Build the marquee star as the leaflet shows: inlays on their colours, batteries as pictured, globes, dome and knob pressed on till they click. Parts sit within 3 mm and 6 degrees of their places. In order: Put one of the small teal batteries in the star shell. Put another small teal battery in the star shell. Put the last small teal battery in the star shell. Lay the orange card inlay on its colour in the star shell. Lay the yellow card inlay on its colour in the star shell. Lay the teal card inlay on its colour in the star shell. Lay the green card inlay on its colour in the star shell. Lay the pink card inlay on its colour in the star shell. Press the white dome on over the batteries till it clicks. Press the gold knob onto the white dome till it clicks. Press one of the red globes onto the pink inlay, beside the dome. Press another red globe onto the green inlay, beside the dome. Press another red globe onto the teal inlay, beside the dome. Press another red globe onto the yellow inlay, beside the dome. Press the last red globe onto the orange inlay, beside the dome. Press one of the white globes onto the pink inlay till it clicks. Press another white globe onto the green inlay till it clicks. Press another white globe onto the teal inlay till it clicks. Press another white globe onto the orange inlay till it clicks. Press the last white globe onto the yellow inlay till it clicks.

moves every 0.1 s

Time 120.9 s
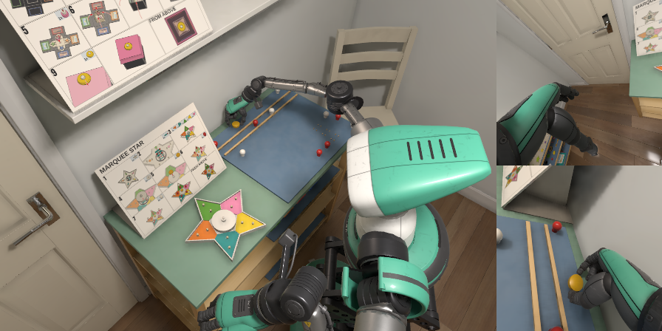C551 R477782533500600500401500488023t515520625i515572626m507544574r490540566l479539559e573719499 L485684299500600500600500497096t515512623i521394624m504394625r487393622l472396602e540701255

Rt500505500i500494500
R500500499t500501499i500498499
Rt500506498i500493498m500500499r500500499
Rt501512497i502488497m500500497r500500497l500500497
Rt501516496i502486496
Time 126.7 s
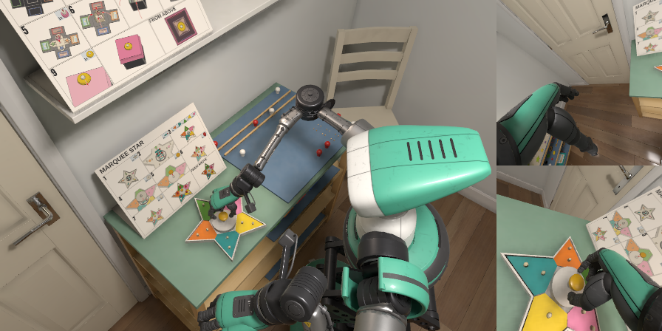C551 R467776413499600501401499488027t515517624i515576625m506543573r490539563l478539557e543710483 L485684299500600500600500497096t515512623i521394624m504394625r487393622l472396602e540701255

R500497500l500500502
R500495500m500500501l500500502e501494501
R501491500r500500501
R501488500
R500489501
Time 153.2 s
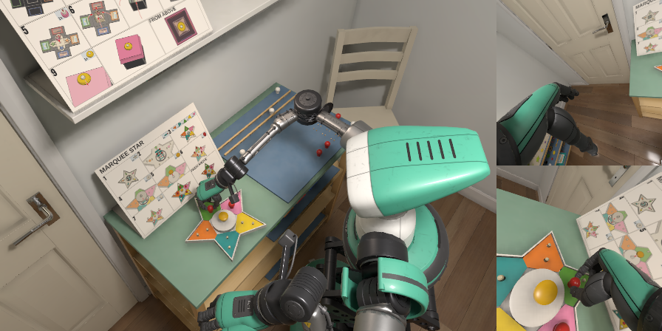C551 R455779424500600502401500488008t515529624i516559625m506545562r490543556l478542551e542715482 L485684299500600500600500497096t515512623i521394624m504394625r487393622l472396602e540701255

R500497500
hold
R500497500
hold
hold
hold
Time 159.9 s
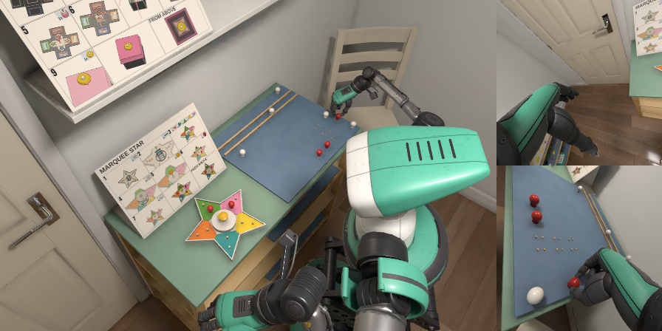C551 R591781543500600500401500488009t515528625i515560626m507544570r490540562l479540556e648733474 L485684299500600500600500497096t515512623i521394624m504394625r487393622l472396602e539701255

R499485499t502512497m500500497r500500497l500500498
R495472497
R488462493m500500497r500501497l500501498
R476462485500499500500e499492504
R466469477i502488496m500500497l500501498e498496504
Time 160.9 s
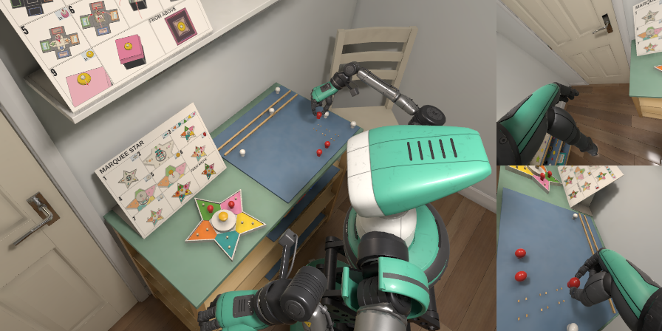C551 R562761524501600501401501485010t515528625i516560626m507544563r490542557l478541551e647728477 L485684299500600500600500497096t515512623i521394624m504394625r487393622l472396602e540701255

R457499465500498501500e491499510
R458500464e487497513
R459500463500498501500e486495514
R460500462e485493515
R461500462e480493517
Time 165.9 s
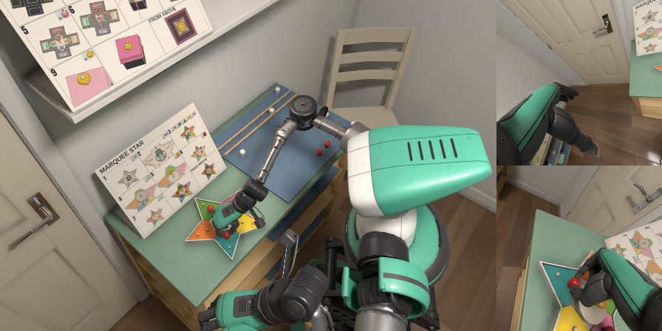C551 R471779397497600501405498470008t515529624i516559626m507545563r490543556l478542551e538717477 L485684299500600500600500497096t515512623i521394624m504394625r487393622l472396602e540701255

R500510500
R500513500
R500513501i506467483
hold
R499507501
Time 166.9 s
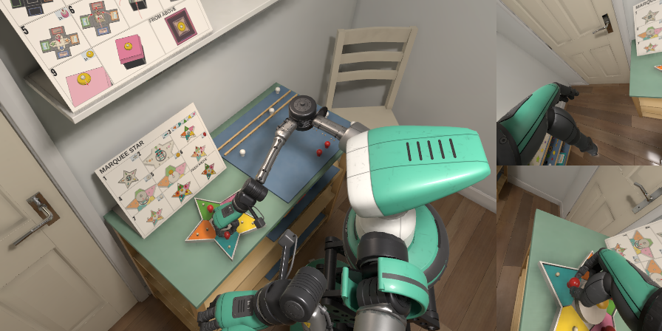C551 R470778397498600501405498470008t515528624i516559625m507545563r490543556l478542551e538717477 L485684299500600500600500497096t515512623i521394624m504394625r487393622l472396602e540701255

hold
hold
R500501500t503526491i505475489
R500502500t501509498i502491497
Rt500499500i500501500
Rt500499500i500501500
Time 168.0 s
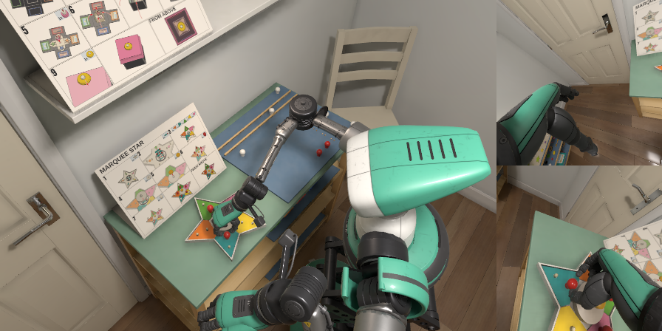C551 R470776397498600501405498470020t515521624i516568625m507545564r490541557l478541551e538716478 L485684299500600500600500497096t515512623i521394624m504394625r487393622l472396602e540701255

R507476513500499499500t500498500i500506500m499500506r500500505l501499504e511486511
R512482526500497499500m500500506r500500503l501498504
R519492538500495500500t500501500m500499505r500500502l501498503
R524497546500494500500m500499504r500500502l500499503
R527499548500494499500r500500502
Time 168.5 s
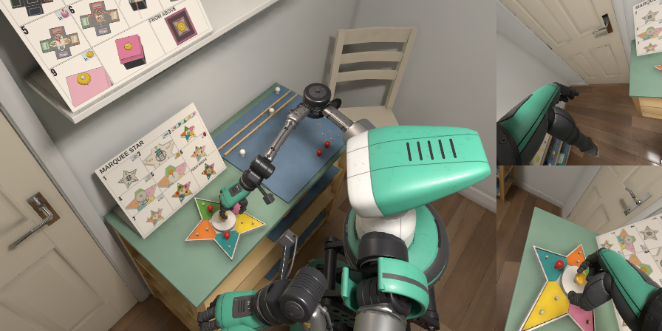C551 R477768410498600501406498465025t515519624i515574625m506544573r490540563l479538557e553713490 L485684299500600500600500497096t515512623i521394624m504394625r487393622l472396602e540701255

R528500548500494499500r500500502
R530500547500494499500r500500502l500501501e556501523
R531500546500493499500
R532500544500493499500
R533500543500494499500
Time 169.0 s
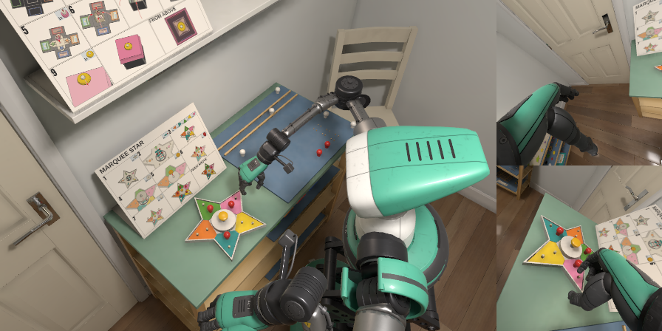C551 R494768438498600500411499454025t515519624i516574625m506543574r490540566l478539559e583715501 L485684299500600500600500497096t515512623i521394624m504394625r487393622l472396602e539701255

R535500542500494499500
R537500541500493499500
R538500540500493499500
R539500539500494499500
R540500538500494499500
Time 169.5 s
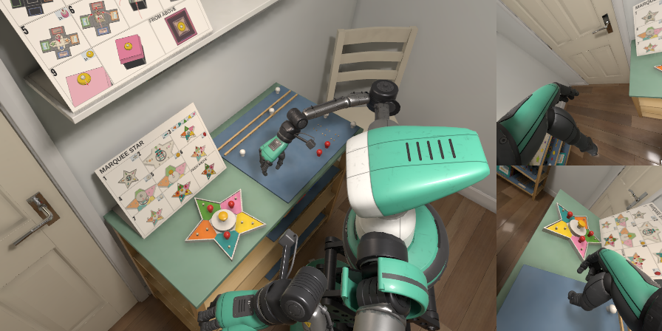C551 R512768457498600500417499445025t515519624i516574625m506543574r490540566l478539559e614719499 L485684299500600500600500497096t515512623i521394624m504394625r487393622l472396602e539701255

R541500536500493499500e547509481
R543500535501493499500e543511478
R544500534500494499500e539510476
R546500533500494498500e536508475
R548500531500493498500
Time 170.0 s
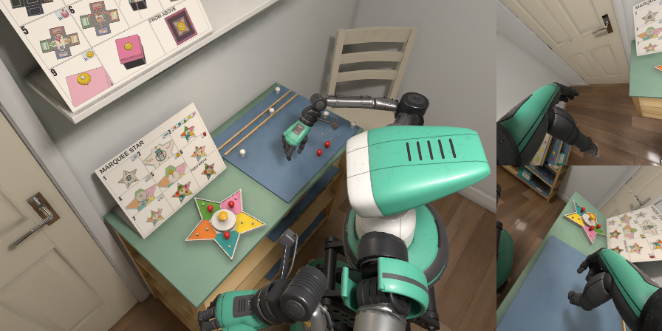C551 R538768477499600500424499435025t515519624i516574625m506543574r490540566l478539559e637723486 L485684299500600500600500497096t515512623i521394624m504394625r487393622l472396602e539701255

R548501530500493498500
R546505527500494499500
R542510524500495499500
R532513517500496498500e511505486
R520514511500497498500e505504493
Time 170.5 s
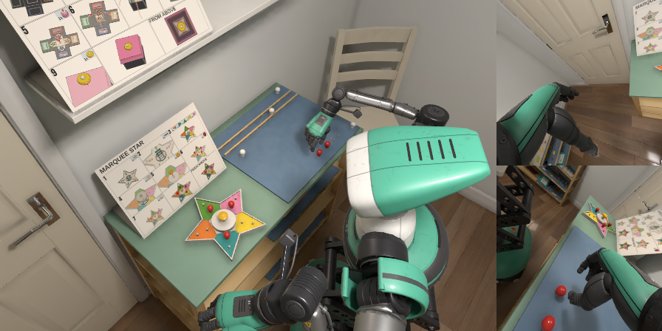C551 R559771489499600500431499428025t515519624i516574625m506543574r490540566l478539559e649726474 L485684299500600500600500497096t515512623i521394624m504394625r487393622l472396602e539701255

R509509505
R503504502
hold
hold
R501507500t500502500i499498500
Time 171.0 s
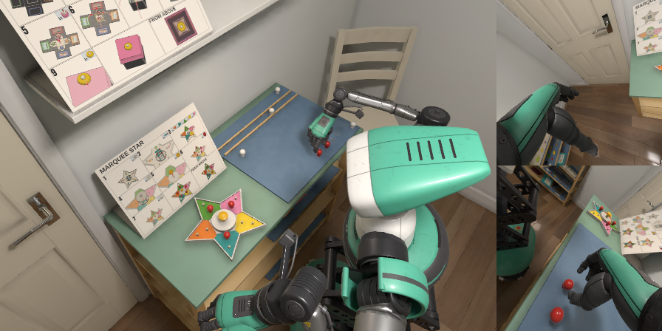C551 R563774491500600500432500427024t515519624i516574625m506543574r490540566l478539559e650726473 L485684299500600500600500497096t515512623i521394624m504394625r487393622l472396602e540701255

R501514500t500504500i499496500
R501515500i500496500
R500511500t500503500i500496500
R500506499t500503500i500496500
R500502500t500503500i500496500
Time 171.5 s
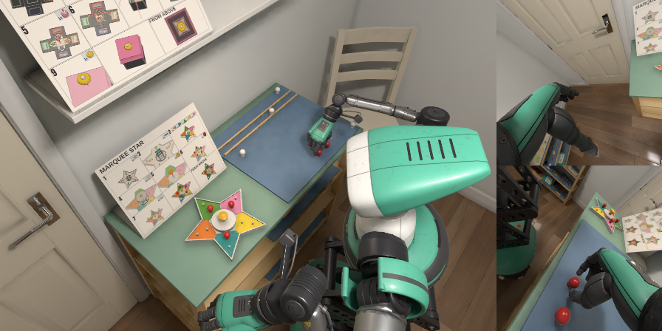C551 R563780491500600500432500427018t515524624i515569625m506543574r490540566l478539559e650726473 L485684299500600500600500497096t515512623i521394624m504394625r487393622l472396602e540701255

Rt500503500i500496500
R500500500t500503500i500496500
Rt500503500i500496500
Rt500503500i500495500
Rt500503500i500495500
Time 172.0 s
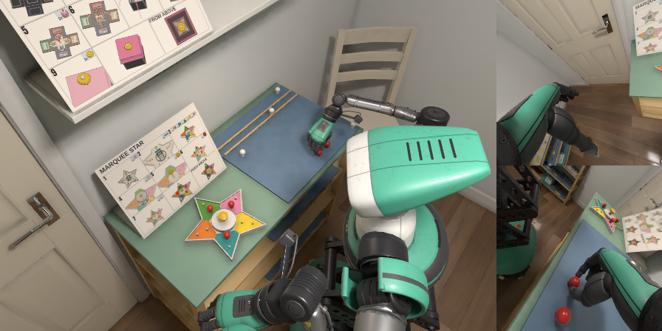C551 R563781491500600500432500427010t515528624i515563626m506543574r490540566l478539559e650726473 L485684299500600500600500497096t515512623i521394624m504394625r487393622l472396602e540701255

Rt500501500i500499500
R500499500t500503499i501496498
R500493500t500508498i501492497m500500497r500500497l501500498
R499485499t501511497i502489497
R495473496m500500497r500500497l501501497
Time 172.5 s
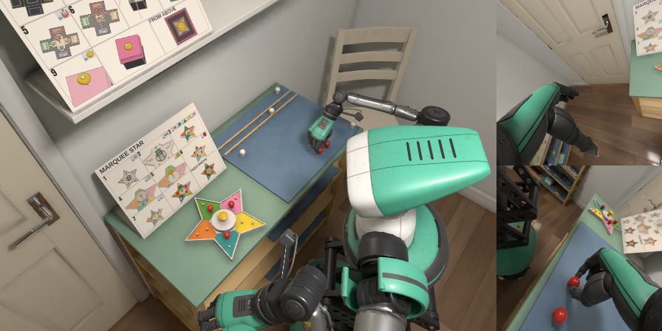C551 R563776490500600500432500427008t515529624i516561625m506544572r490540563l479539557e650726473 L485684299500600500600500497096t515512623i521394624m504394625r487393622l472396602e540701255

R488464492t501511497m500500497r500500497e495498507
R476467485m500500497r500500497l500500498e488498515
R464476477m500500497r500500497l500500498e479499523
R457488471m500500497r500500497l500500498
R454496468
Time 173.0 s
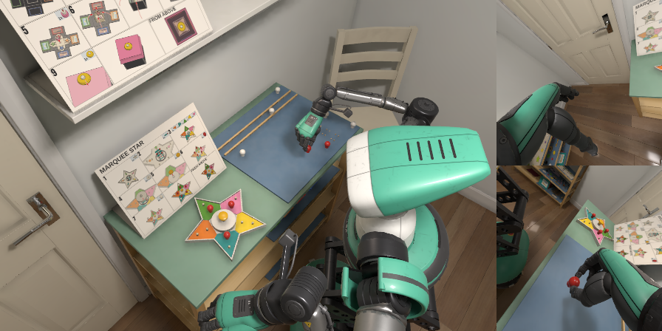C551 R546763480501600500432501427008t515529624i516561625m506544567r490540559l479540554e642724482 L485684299500600500600500497096t515512623i521394624m504394625r487393622l472396602e540701255

R455500466m500500497r500501497l500501498
R456500465
R457500463m500500497l500501498
R458500462
R459501461m500501498r499501499l500501499
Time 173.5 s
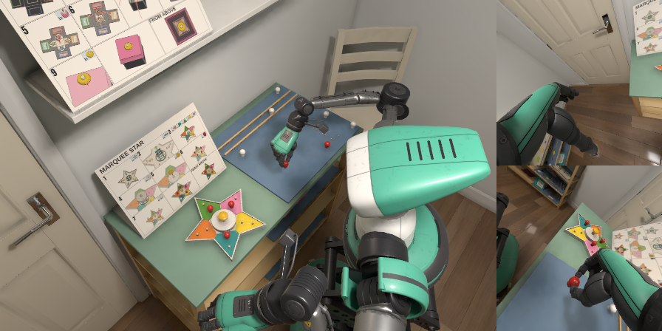C551 R525763462501600500432501427008t515529624i516561625m506544563r490541557l478541551e620719497 L485684299500600500600500497096t515512623i521394624m504394625r487393622l472396602e540701255

R460500460
R462500459
R463500458
R463501457
R464501456e441492497
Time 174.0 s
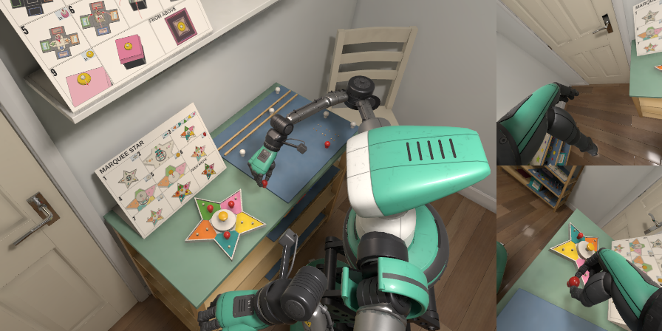C551 R502763438501600500432501427009t515529624i516561625m506545562r490542556l478542551e590716502 L485684299500600500600500497096t515512623i521394624m504394625r487393622l472396602e540701255

R466500455e443490492
R467500455e444491487
R470501455e447494483
R474503459e455495482
R481507470
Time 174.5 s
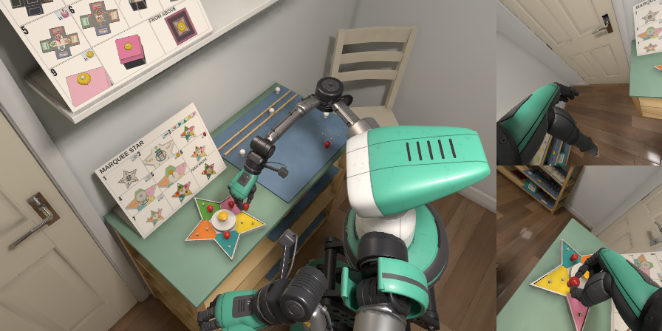C551 R486764415501600501432501427009t515529624i516561625m506545562r490542556l478542551e561712495 L485684299500600500600500497096t515512623i521394624m504394625r487393622l472396602e540701255

R488511482
R495508492
hold
hold
R500500501
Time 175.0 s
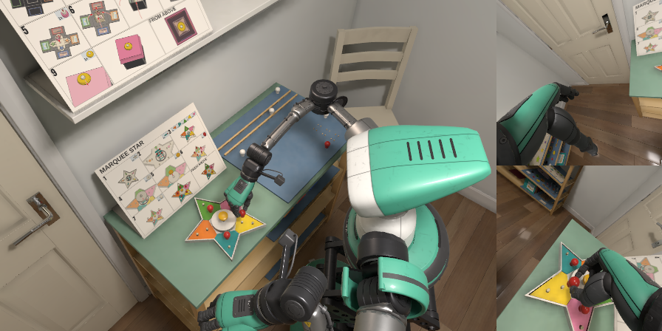C551 R484767412500600500432500427009t515529624i516561625m506545562r490542556l478542551e556712492 L485684299500600500600500497096t515512623i521394624m504394625r487393622l472396602e540701255

R500502501
R500510501499500502500
R500518501498500503500t502510498r500501500
R500520501
R500519501
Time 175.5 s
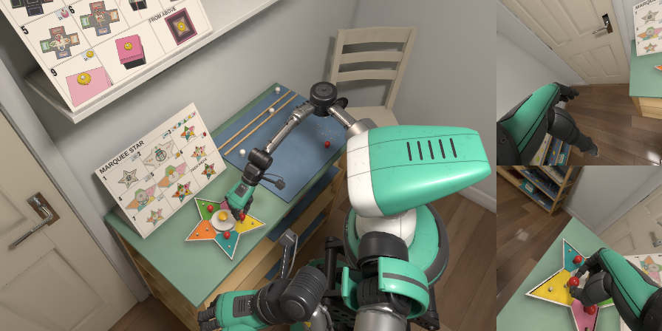C551 R484774412497600499432497427009t516529624i516561625m506545562r490543556l478542551e557715493 L485684299500600500600500497096t515512623i521394624m504394625r487393622l472396602e540701255

R500515500
R500511500
R500507500
R500505500
hold
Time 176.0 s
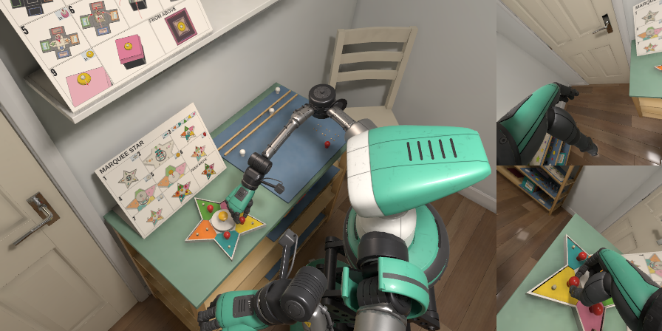C551 R483779412497600499432497427009t517529624i516561625m506545562r490543556l478542551e556717492 L485684299500600500600500497096t515512623i521394624m504394625r487393622l472396602e540701255

R500501500
hold
hold
R500502500t501519494i502482493m500500501l501499501
Rt503529488i505472486r500500501
Rt503532487i506470485
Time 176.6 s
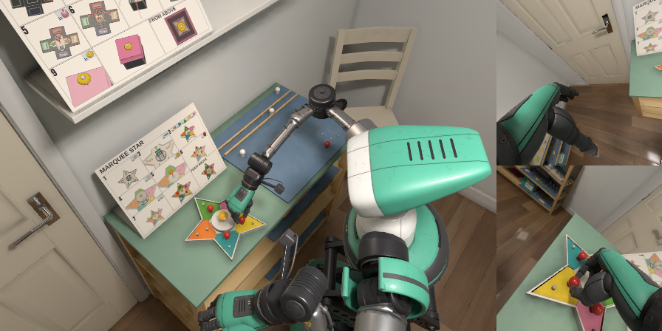C551 R483779412497600499432497427008t517530624i516560625m507545563r490543557l478541552e556717492 L485684299500600500600500497096t515512623i521394624m504394625r487393622l472396602e540701255

R500503500t503532486i506469485r500500499l500501500
R500504500l500501499
R501506500
R500510500
R500513500
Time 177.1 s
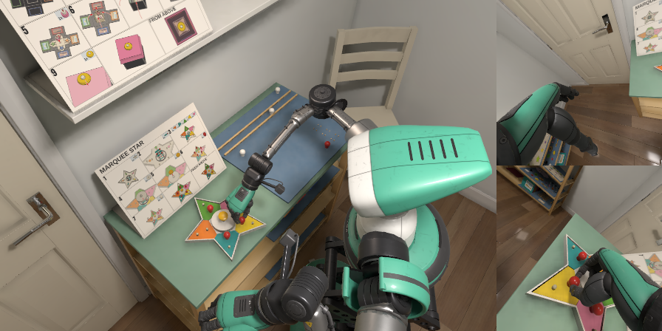C551 R483779412497600499432497427007t517531624i516561625m507545563r490543556l478542551e556718492 L485684299500600500600500497096t515512623i521394624m504394625r487393622l472396602e540701255

R500513500
hold
R500507500
R500501500e499496500
R500498500
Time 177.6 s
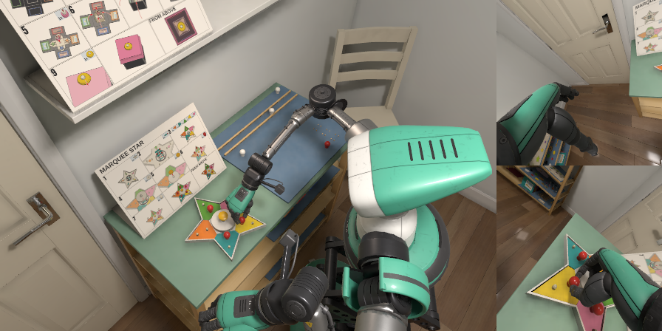C551 R483779412497600499432497427007t517530623i516560625m507545563r490543556l478542551e556717492 L485684299500600500600500497096t515512623i521394624m504394625r487393622l472396602e540701255

R500497500
R501497500
hold
hold
hold
R500499500t501524491i504476489
